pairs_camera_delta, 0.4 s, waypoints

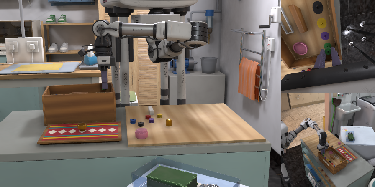R -143 -32 1373, 2 97 23, -15 -23 96, 18. Base. Camera 390, -2 -97 -23

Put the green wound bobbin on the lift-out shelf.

position x=+1 y=+10 z=+1 grip=-18 | base forward=+0 left=+0 turn_left=+0.0
